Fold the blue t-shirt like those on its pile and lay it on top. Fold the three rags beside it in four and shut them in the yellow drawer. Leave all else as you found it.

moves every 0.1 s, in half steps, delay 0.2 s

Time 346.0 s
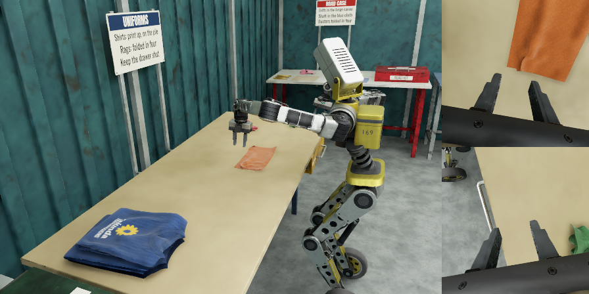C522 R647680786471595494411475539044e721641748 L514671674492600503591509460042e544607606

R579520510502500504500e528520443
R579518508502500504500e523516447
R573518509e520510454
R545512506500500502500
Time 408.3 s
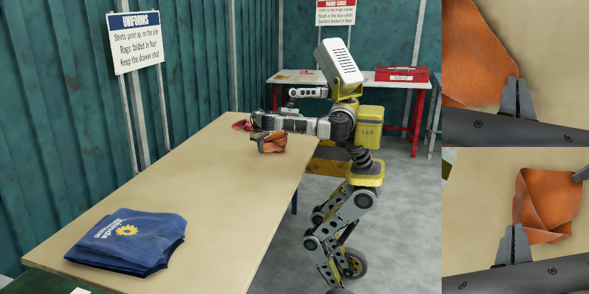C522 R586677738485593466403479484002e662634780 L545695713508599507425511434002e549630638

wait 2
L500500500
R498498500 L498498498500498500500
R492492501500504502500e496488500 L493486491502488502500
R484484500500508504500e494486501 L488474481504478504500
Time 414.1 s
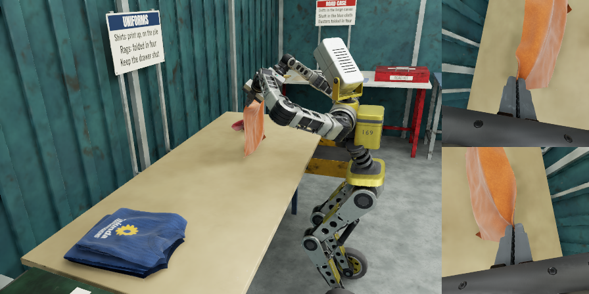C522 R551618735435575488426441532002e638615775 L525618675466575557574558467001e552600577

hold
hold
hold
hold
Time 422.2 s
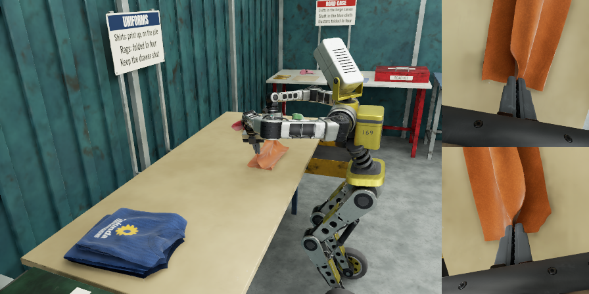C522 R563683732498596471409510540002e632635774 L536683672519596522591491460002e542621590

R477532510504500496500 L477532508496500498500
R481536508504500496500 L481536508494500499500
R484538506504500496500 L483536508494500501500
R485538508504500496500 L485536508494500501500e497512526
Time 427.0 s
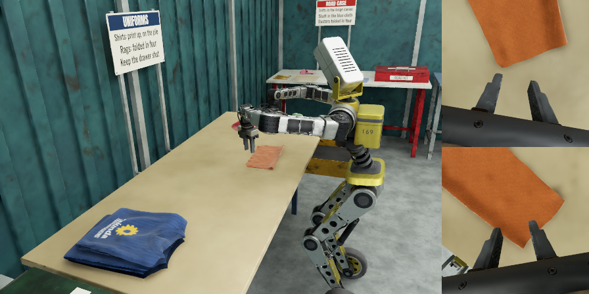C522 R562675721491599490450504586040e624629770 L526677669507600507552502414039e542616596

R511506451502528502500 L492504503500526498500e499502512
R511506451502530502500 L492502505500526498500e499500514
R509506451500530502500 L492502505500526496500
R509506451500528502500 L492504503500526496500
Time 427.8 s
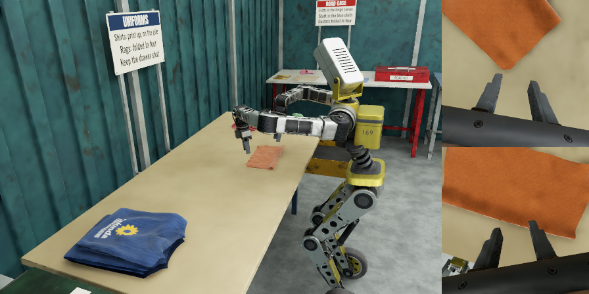C522 R567677700487599496491502600040e613627762 L523678670513599502515500401039e541619602

R511506451502528500500 L492504505500526498500
R507508451500528500500 L492504503500526498500
R491512449502524500500 L502510502502522500500
R473516446506518495500 L512514503506520501500
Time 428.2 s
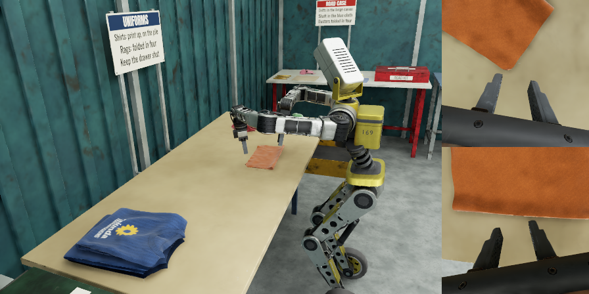C522 R569679689486599501512501599040e605627755 L521679671515599499495500400039e541620605

R464518443507516493500 L518518502508520501500
R464518441507514493500e456496426 L519518504508518503500
R464518443506514495500 L519518504508518503500e499502490
R464518443506516495500 L519518504508518501500
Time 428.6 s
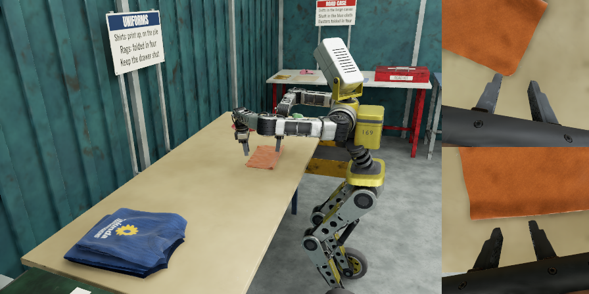C522 R562683677490599507525495597040e595627740 L524682672513599502481505402039e541622603

R464518441506516495500 L519518504508520501500
R466522445506514495500 L516524502506518503500
R479532468 L510532501504510502500
R493544491 L504546500
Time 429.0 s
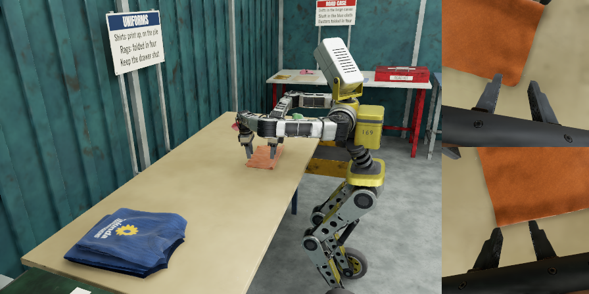C522 R554687665495599513535490593040e588629723 L528687673512599506467510406039e541624600

R498550500 L500554500500500500500
R500548500500500500500 L500552500
R500530500 L502532500
hold
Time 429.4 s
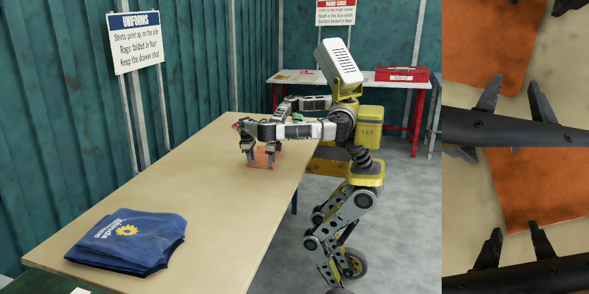C522 R553697663496599513536489593040e588634720 L529697673512599506466510407039e541629601

hold
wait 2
R500502500 L500504500
R500506502 L500506500
R500508502 L500508500
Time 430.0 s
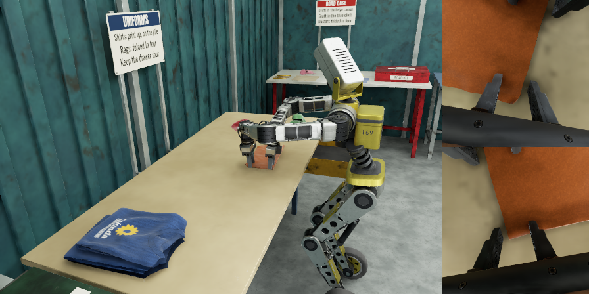C522 R553698663496599513536489593040e588635720 L529699673512599506466510407039e541630601

R500508502 L500508502
R500508500 L502508502
R500508500 L502508500
R500510500 L502510500
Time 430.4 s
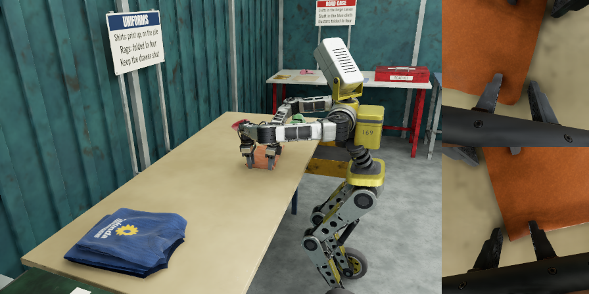C522 R553700664496599513536489593040e588636720 L529700673512599506466510407039e541631601

R500510502 L502512500
R500512502
L502510500
R500510502
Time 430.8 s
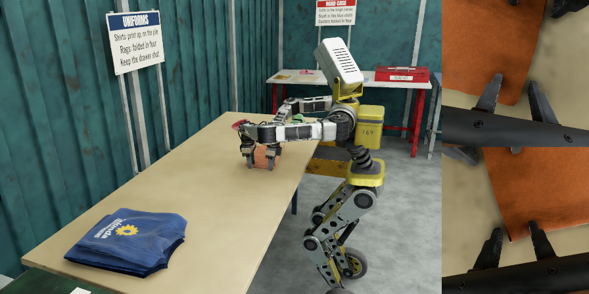C522 R553700664495599513536490593040e588636720 L529700673511599506466510407039e541631601

R500510502502500500497
R500508504 L502510502502500498497
L502510504502500498495
R501508508 L503510506
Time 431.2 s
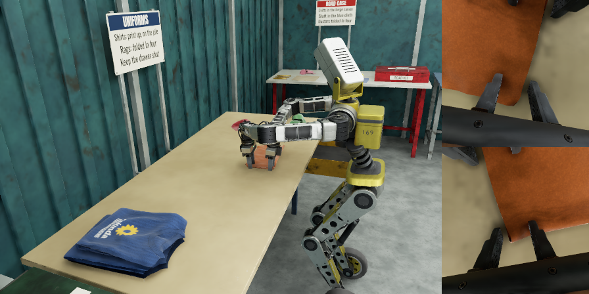C522 R553700663495599512536491593037e588636721 L529700673511599506466509407039e541631601

R503508508502500498495 L505508510502502498496
R503508510
R503508510502500498496 L505506510504500498496
R503508512 L505506512504500498500
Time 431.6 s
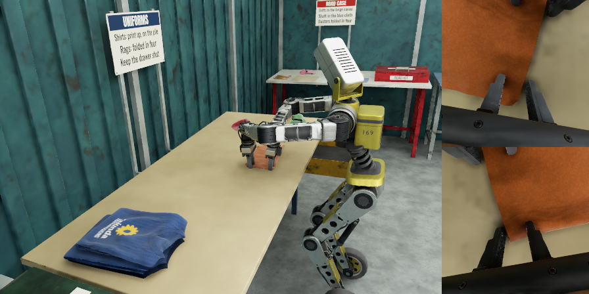C522 R553700664495599512536491593032e588637721 L529700673511599505465508407032e541631602

R503508510504500498496 L505506512502500498496
R503508512
R503508512504500500496 L505506510504502498496
R503508514 L505506510
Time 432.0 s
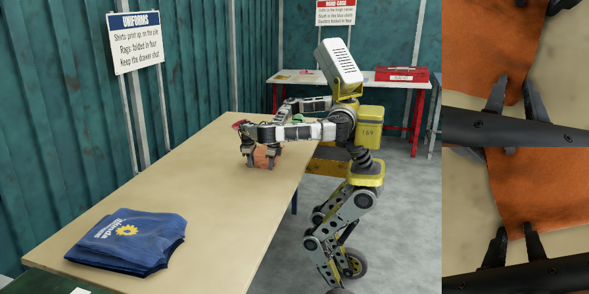C522 R554701664495599512536491593025e589637722 L529700674511599505466509406025e541631603

R503506512504500498496 L505508510502500498496
R503508514 L505508510
R503508512504500498496 L505506510502500500496
R503508512
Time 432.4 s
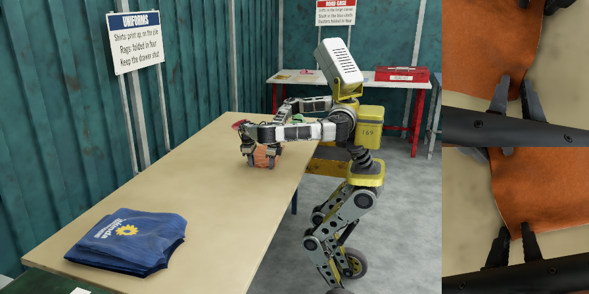C522 R554701665495599512536491593018e589637723 L529700674512599505466509406018e541631603

R503508512502500500497 L503506506502500498497
hold
R503506512504500498496 L502508504500500500497
R503508512 L502508504
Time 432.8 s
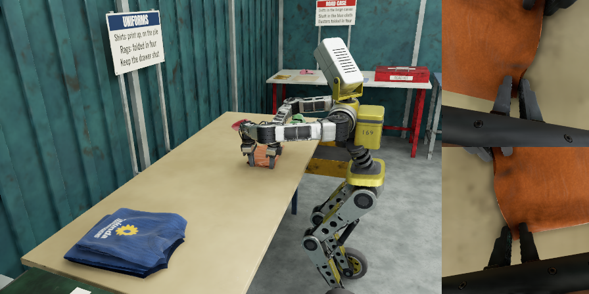C522 R554701666495599511536491593013e589637724 L530700676512599507466510407012e541631604

R501508508502500500495 L502508504498500498495
R501508510502500500495 L502508504498500498495
R503508510 L500510504
L500510504
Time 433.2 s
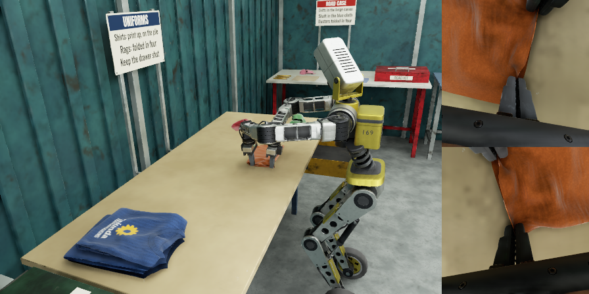C522 R555701667495599513536490593002e589637724 L531700677512599506466510407002e541631605

hold
R500508504
hold
hold
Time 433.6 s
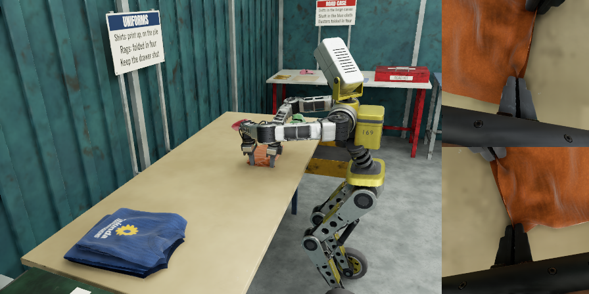C522 R555701668495599513536490593002e589636725 L531700677512599506466510407002e541631605

R501494506 L502496504
R503482510 L503484508
R503472510 L503474510
R503468510 L503468508
R503468508 L503468508
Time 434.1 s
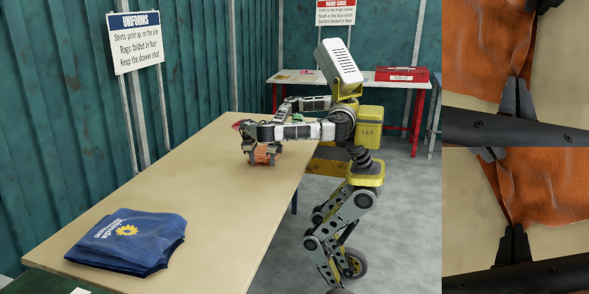C522 R555697670496599513536489593002e590635727 L531697679512599506466510407002e541630606

R503472508 L503472508
R503482506 L501482506
R500494502
L500500500
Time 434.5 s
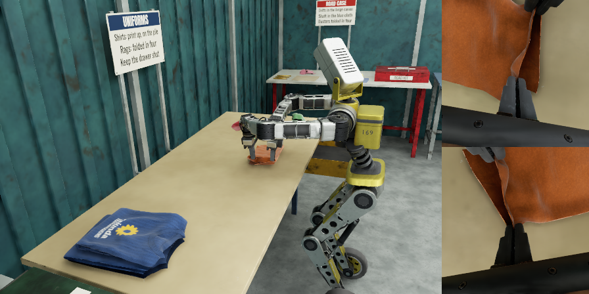C522 R556691671495599513536489593002e590632729 L532691680512599506466510407002e541628607

hold
hold
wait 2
R497510494 L497510494
R497518486 L497518486
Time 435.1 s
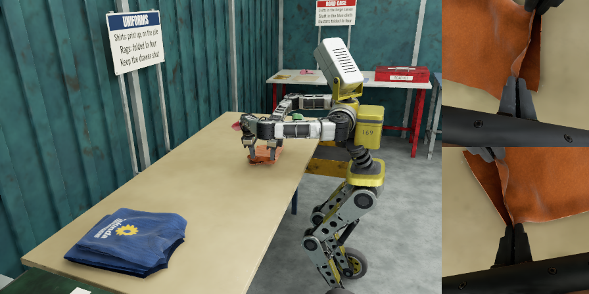C522 R556692671496599513536489593002e590632728 L532691680512599506466510407002e541628607

R494522482 L494522482498500502500
R494520482 L494522484
R494520484 L495522486498502502500
R494520484 L494520484496502502522
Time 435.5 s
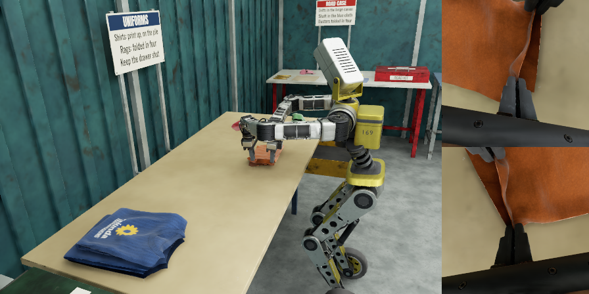C522 R555695668496599513536489593002e589634725 L531695677511599505465509407002e541630605

R494516484 L494516482498500500500e499496492
R495512486 L492512481500500500530e501496488
R495508490 L490504479500500500500
R497504492 L492500481500500500504
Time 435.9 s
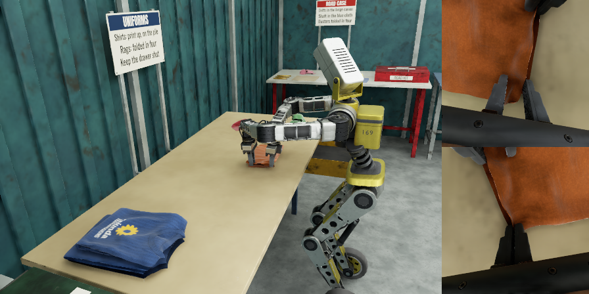C522 R554699665496599513536489593002e588636721 L530699674511599504465507407039e541630603

L497496492498500502500
L505492506496500504505
L507490513494500505500
L507490511
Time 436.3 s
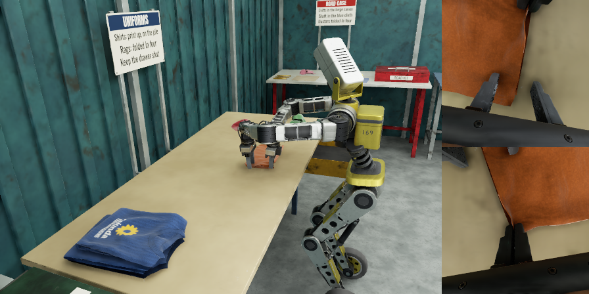C522 R553700664496599513536489593002e588637720 L528699671509600503465506407053e541629602

L505494506498500502500
hold
L500500500
hold
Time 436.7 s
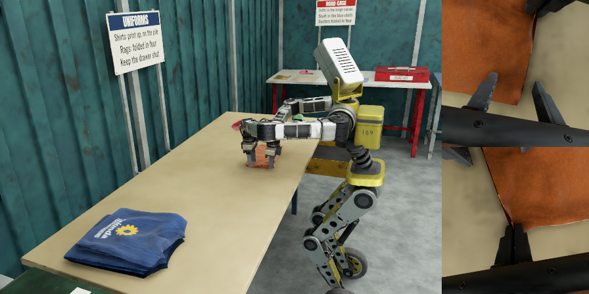C522 R553700664496599513536489593002e588637720 L530697673507600501464503407053e541628604

hold
L500506500
L500510500
L500508500
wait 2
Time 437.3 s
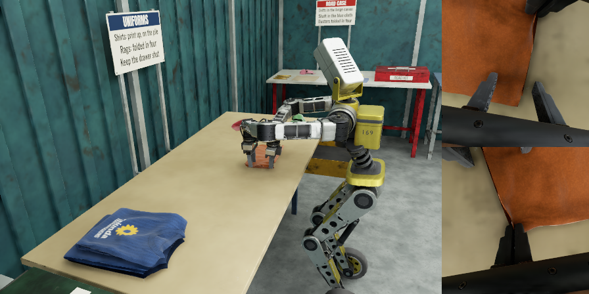C522 R553700664496599513536489593002e588637720 L530698673507600501464503407053e541629604

L500502500
L500504500
L500506500
L500508500
L500510500
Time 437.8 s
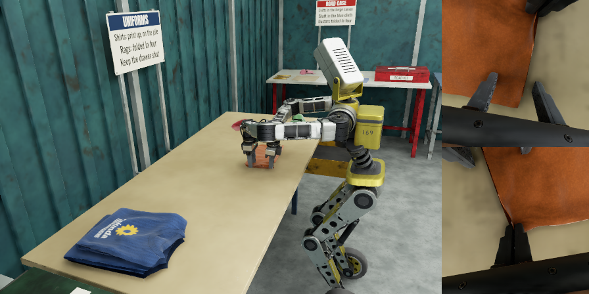C522 R553700664496599513536489593002e588637720 L530699673507600501464503407053e541629604

L500508500
L502508500
L502508500
L502510500
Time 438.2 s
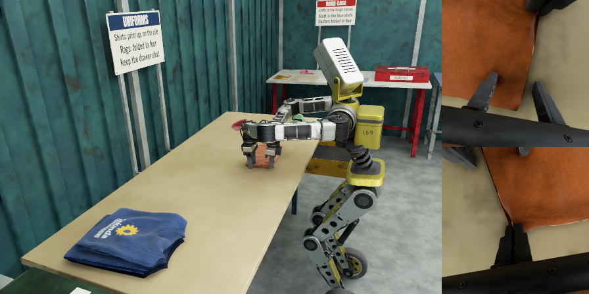C522 R553700664496599513536489593002e588637720 L530700673507600501464503407053e541630604

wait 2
L502510498498500498500
L502508500498500498496
hold
L502508500498500500497
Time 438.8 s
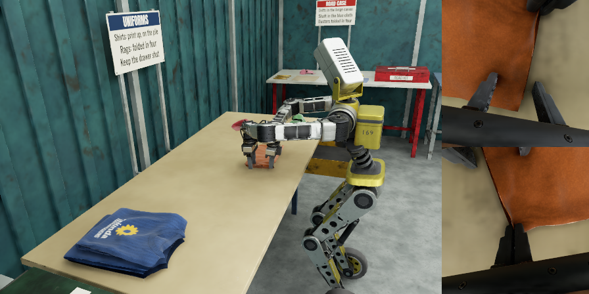C522 R553700664496599513536489593002e588637720 L530701673507600501465503407050e541630604

L502508502
L502508504498500498496
hold
L502510504498500500496
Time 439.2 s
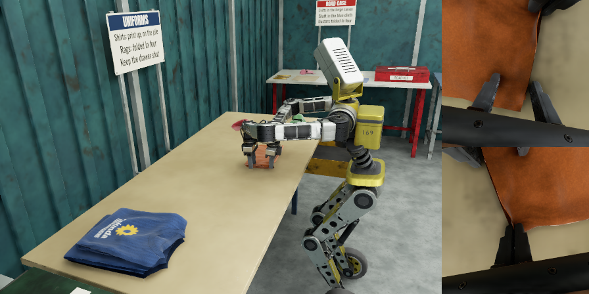C522 R553700664496599513536489593002e588637720 L530701674507600501465503407042e541630605

L504510504
L504510504498500500497
hold
L504508502500502498496
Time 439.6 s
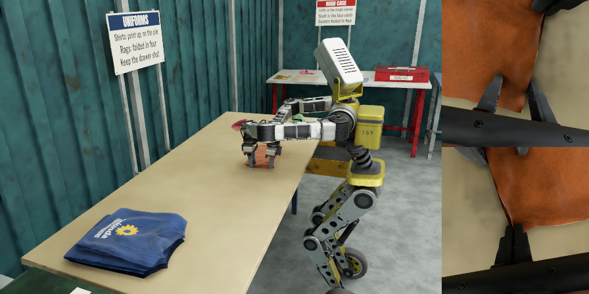C522 R553700664495599513536489593002e588637720 L530701675507600501465503406034e541630605

L504510504
L504510504498500498497
L504508504
L504510504498500498496
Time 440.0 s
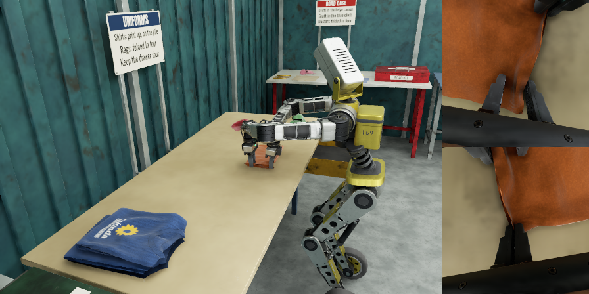C522 R553700664496599513536489593002e588637720 L530701676507600502464504407027e541630606

L504510504
L504510504498500500497
hold
L502510504498500498496
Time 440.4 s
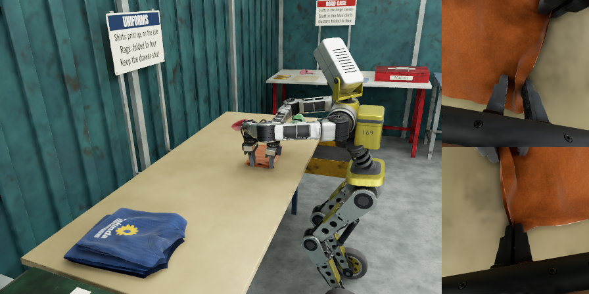C522 R553700664495599513536489593002e588637720 L531700677507600501464503407019e541630607

L504510504
L504510504500500500497
L504510504
L502508504498500498496
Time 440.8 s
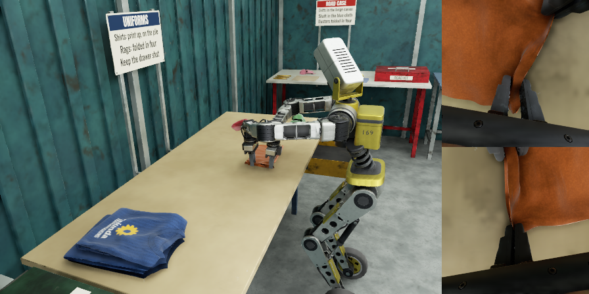C522 R553700664495599513536489593002e588637720 L531700677507600501465503407013e541631608

L502508504
L504510504500500498494
L505510506500500500494
L503510506
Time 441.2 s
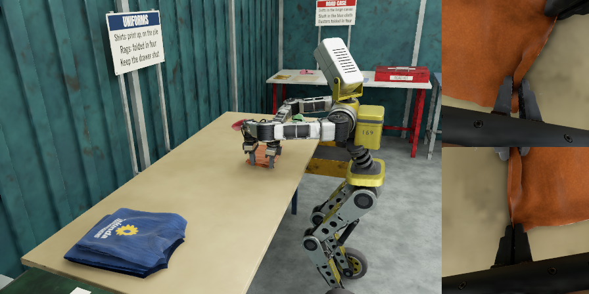C522 R553700664495599513536489593002e588637720 L531700678507600500465503406007e541631609

hold
L500508504
L500508504500500500490
hold
